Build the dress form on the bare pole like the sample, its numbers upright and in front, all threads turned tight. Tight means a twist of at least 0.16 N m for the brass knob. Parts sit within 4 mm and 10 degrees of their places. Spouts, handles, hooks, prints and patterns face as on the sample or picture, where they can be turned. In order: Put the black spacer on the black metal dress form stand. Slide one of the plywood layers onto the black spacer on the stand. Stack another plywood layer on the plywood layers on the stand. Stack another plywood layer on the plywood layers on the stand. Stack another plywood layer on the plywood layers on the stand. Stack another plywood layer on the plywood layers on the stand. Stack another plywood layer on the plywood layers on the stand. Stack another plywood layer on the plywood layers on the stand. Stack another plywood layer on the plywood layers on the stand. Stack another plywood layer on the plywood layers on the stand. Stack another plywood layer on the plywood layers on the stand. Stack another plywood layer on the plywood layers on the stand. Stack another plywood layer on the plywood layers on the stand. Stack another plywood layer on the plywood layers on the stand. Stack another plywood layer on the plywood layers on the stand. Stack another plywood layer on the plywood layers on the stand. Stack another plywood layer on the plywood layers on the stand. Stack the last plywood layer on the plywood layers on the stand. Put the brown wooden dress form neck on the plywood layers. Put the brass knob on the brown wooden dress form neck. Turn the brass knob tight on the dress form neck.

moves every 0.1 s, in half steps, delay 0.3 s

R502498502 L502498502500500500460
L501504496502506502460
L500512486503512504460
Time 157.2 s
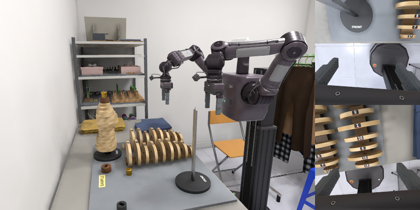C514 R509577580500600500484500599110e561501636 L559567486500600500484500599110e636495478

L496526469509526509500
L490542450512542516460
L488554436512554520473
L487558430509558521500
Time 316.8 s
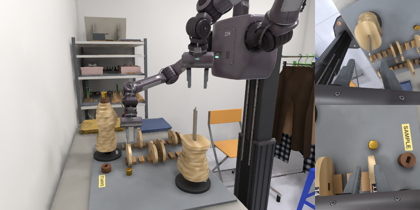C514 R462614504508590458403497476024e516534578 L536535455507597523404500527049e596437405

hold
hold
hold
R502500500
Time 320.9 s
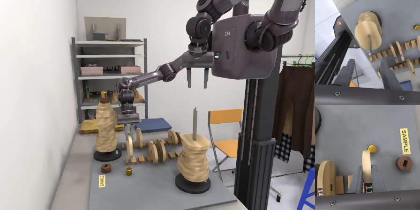C514 R462606499510590458403499475015e513530573 L536535455507597524404500527049e596437405

R540482489478496525500
R543482492476496527500
R547478492476496529500
R550474490478498529500
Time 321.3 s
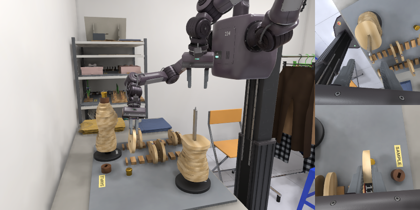C514 R469598493500586449405484474015e519535584 L536535455507597524404500527049e596437405

R554470487480500530500
R558464488482500530500
R560458488482500530500
R562452486484500532500
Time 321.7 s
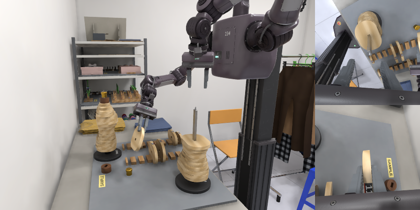C514 R479593491483574435412460477015e532540600 L536535455507597524404500527049e596437405

R564446486484502532500
R569440485484504532500
R571438483485506534500
R573434483485506534500
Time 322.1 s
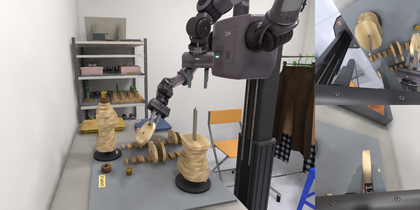C514 R492584488468559426424437483015e544541610 L536535455507597524404500527049e596437405

R573432485485506534500
R573432485485506534500
R573432485485506534500
R573432485487506535500
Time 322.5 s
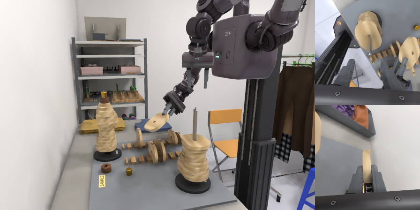C514 R507571484453541422442419493015e556543615 L536535455507597524404500527049e595437405

R573434485487506535500
R573444481490508533500
R572456473494510529500
R568476463501512526500
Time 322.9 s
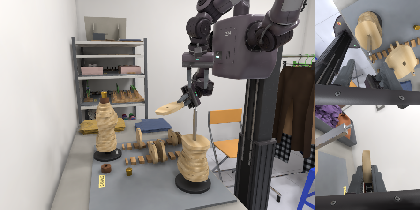C514 R524556481441519421464407505015e570548611 L536535455507597524404500527049e595437405

R563494452507514523500
R556514441512516520500
R548524440514518514500
R536522454513514510500
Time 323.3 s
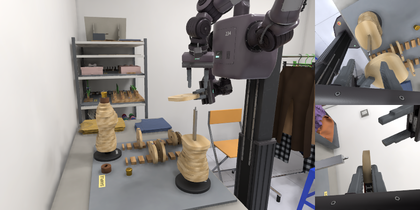C514 R539547475433502426486401510015e584553601 L536535455507597523404500527049e595437405

R524514473509508505500
R511506491
hold
hold
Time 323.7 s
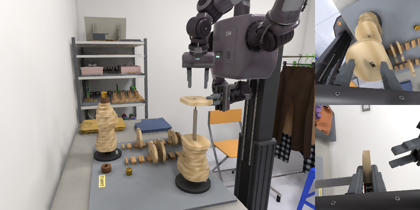C514 R549551462424500435499400501015e597556582 L536535455507597524404500527049e595437405

R502498502500500502500
hold
hold
R502504502
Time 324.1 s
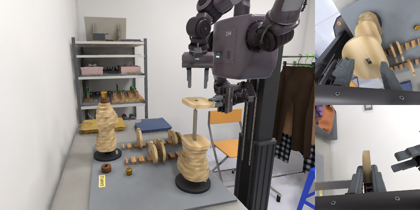C514 R550552461423501436499400500015e599556580 L536535455507597523404500527049e595437405

R501508504
R499514506
R499518506
R499522504
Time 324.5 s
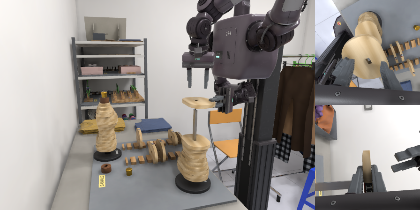C514 R551552460423501436499400499015e599556580 L536535455506597524404500527049e595437405

R502524502
R502532502
R502546502
R504566503
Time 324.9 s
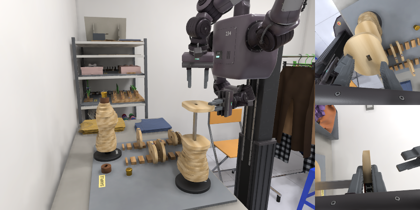C514 R550557461423501436499400500015e598556580 L536535455507597524404500527049e595437405

R504582503
R504590503
R504586503
R504564503
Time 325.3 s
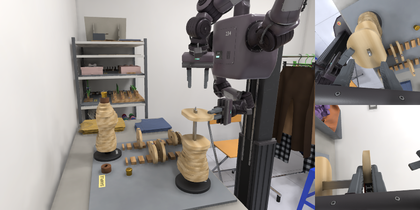C514 R550567461423500436500400500015e598556579 L536535455507597524404500527049e595437405

R504540503500500500510
R504518503
hold
hold
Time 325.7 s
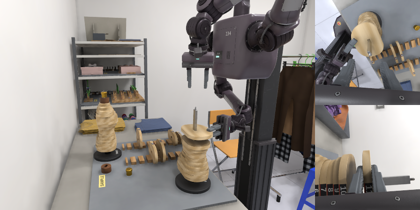C514 R550585461423500436500400500015e598557575 L536535455507597524404500527049e595437405

hold
hold
hold
hold
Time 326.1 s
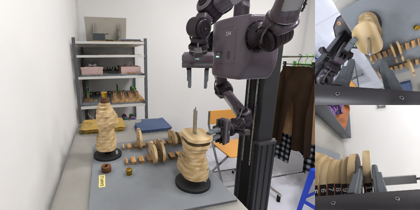C514 R550588461423500436500400500023e599557574 L536535455507597524404500527049e595437405

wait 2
R513496512500494500500
R525498524500488500500
R537498539500484498500
R541500554501480496500
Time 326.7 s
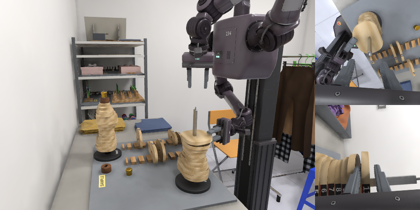C514 R550588461423500436500400500025e599557574 L536535455507597524404500527049e595437405

R517506573504482488500
R487512585507486479500e450476602
R468516591510488471500
R460518591512490469500
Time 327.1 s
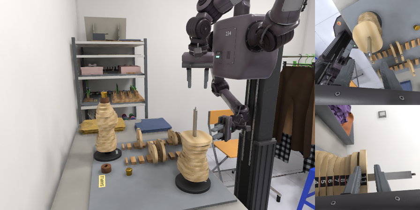C514 R557588468431502427498400499025e595555588 L536535455507597524404500527049e595437405

R458518591512490469500
R458518591512492471500
R456516591512494471500
R452516588512494469500
